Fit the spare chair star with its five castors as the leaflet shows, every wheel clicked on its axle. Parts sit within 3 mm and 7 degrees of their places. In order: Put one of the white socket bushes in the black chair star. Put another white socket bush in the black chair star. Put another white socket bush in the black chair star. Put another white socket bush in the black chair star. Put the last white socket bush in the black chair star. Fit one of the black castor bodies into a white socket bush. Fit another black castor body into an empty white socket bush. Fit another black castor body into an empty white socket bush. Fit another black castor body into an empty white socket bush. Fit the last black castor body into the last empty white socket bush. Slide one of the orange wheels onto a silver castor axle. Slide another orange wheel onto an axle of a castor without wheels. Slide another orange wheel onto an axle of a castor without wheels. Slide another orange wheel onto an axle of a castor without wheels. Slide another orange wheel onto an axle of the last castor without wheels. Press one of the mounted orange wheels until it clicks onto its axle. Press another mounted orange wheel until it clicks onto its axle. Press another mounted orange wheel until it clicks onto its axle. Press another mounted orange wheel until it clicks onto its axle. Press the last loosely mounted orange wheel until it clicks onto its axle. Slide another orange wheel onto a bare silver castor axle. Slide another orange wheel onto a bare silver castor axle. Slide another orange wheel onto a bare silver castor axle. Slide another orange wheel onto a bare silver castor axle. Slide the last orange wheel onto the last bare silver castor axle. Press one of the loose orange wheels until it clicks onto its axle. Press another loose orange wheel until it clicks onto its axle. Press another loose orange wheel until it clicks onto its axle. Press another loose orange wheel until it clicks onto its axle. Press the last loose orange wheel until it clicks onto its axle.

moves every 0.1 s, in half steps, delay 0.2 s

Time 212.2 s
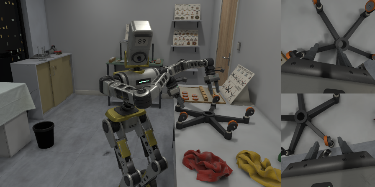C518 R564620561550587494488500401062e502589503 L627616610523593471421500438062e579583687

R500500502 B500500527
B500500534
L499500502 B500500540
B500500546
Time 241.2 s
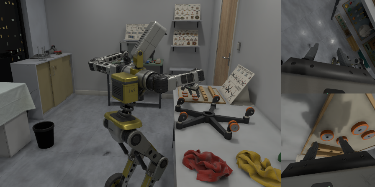C518 R615650691539587531439500579068e592586604 L479616742530593522560500420062e402583696

R505516503500500500460
R504508501500500500460
R502504500500500500460
R500502502500500500490
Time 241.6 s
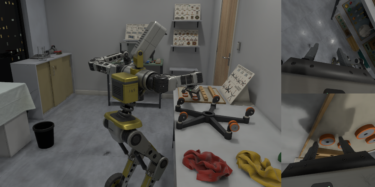C518 R616654692539587531439500579063e591589605 L479616742530593522560500420062e402583696

R500502500500500500490
R500502500500500500490
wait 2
R500492500
R500478498
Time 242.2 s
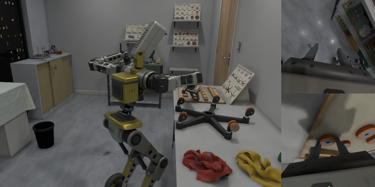C518 R617655692539587531439500579049e591589606 L479616742530593522560500420062e402583696

R507452487503504503500
R512430474509508508500
R521412458514514513500
R529406443515520517500
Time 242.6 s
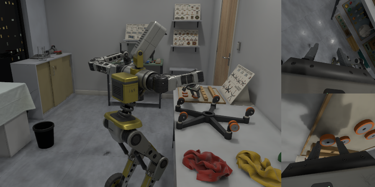C518 R618646689538587532441496581049e594584601 L479616742530593522560500420062e402583696

R533414429518524520500
R536428420522526523500
R542450411525528526500
R547470404529532529500
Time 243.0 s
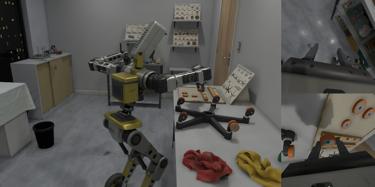C518 R624627675532587538457477587049e601576582 L479616742530593522560500420062e402583696

R551486396530536531500e510514377
R554494391530536531500e498518375
R554498389530536531500
R554500389532536533500
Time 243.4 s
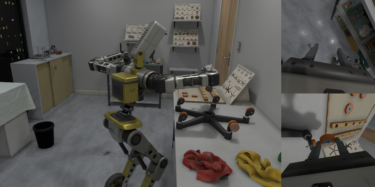C518 R634623656525584548483454587049e603578562 L479616742530593522560500420062e402583696

R554498389532536533500
R554498389530536531500
R556496389530536531500
R556496389532536531500
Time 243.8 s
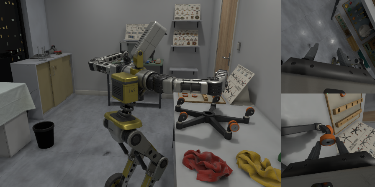C518 R647623629520575563523434571049e597585533 L479616742530593522560500420062e402583696

R559496388532538531500
R559498388530538531500
R556500389530536531500
R556506391530534531500
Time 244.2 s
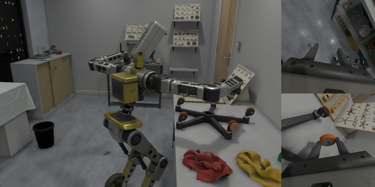C518 R658622608522565572553429547049e591588522 L479616742530593522560500420062e402583696

R555518397529534529500
R551534405527532526500
R547552412526528524500
R541562425522526521500e514516513
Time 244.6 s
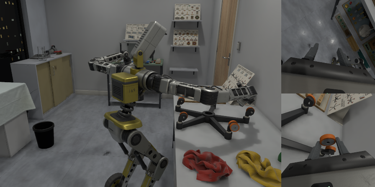C518 R671626582530553580578438512049e586590516 L479616742530593522560500420062e402583696

R534560448517520518500
R524546472512514513500
R515530497507508508500
R508512512
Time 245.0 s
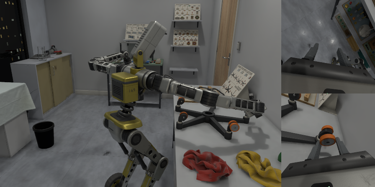C518 R678638570535546582586449492049e589595520 L479616742530593522560500420062e402583696

R503502517
R501500513
R501500506
hold
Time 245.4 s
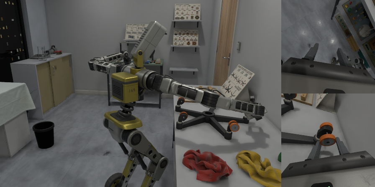C518 R679639573536546582586450490049e590596522 L479616742530593522560500420062e402583696

hold
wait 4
R503500507
R504500511
R503500517
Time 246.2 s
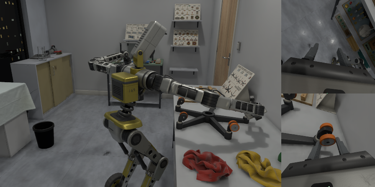C518 R679639573536546581586450490049e590596522 L479616742530593522560500420062e402583696

R503500517
R503500517
R503500515
hold
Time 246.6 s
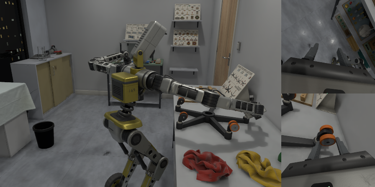C518 R680639577535546582586450491049e591596523 L479616742530593522560500420062e402583696

R499500504
hold
R500500500
hold
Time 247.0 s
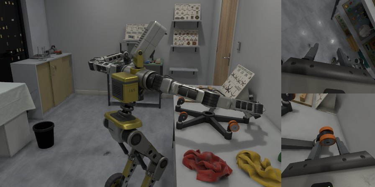C518 R680639578536546581586450490049e592596524 L479616742530593522560500420062e402583696

hold
hold
R500500500500500500515
hold
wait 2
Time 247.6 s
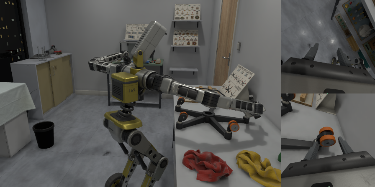C518 R680639578536546581586450490064e592596524 L479616742530593522560500420062e402583696

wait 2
R497496493
R493490484
R486478470
R479466463
R475444472
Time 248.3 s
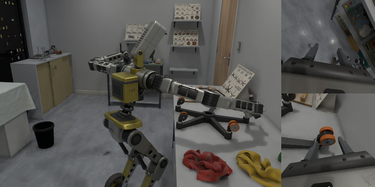C518 R680638577536546581586450490064e591596522 L479616742530593522560500420062e402583696

R472424488
R473416502
R475418511
R483438513
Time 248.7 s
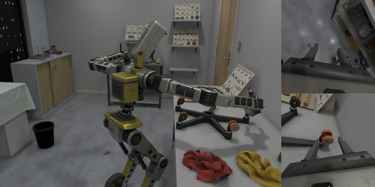C518 R674625571536546581586450490064e583589512 L479616742530593522560500420062e402583696

R490462508
R495484503
R500494502
hold
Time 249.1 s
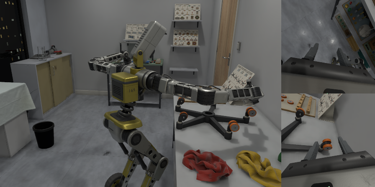C518 R671613573536546581586450490064e581588510 L479616742530593522560500420062e402583696

hold
hold
B500500506
B500500516
B500500528
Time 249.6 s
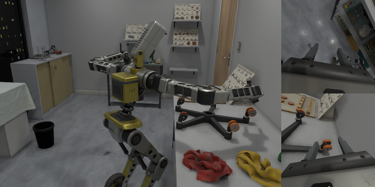C518 R671613574535546582586450490064e582588511 L479616742530593522561500420062e401583695

R500500502 L498500500 B500500539
B500500549
R499500502 L498500499 B500500558
R499500502 B500500565
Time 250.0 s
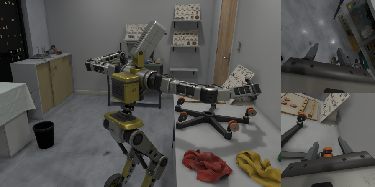C518 R672613587529546584587450497064e588588518 L469616741528593525566500425062e395583689

B500500571
R499500502 B500500576
L497500501 B500500579
B500500579
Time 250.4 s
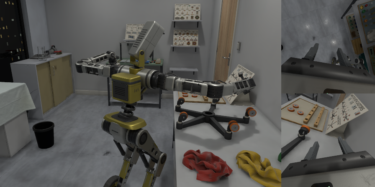C518 R670613629510546588585450516064e605588545 L438616734522593530581500441062e376583663

L500500500 B500500578
B500500575
B500500571
B500500565
